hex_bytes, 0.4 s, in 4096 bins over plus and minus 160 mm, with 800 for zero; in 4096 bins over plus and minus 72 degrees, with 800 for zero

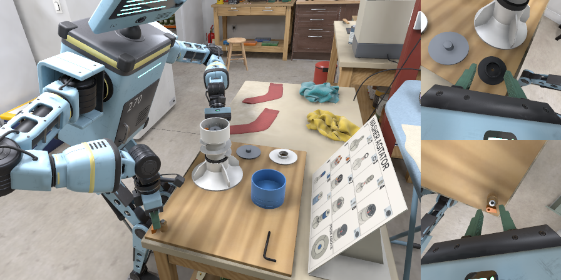R -193 629 613, -1 100 0, 33 0 -94, 36. L 5 618 1060, 1 72 -70, -100 0 -1, 62. Camera 1443, -3 51 86, 100 5 0

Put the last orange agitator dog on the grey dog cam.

7F37F48E57F6805800ACE8008008008008008006FB
